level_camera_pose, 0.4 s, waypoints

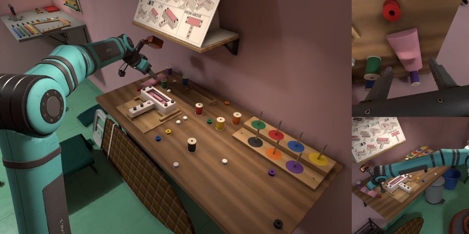R -146 534 995, 39 81 43, -74 0 67, 66. Camera 588, -2 63 78, 100 3 0
R463634499539581543426500567066

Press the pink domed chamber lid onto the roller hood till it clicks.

R466637501539581543426500567066
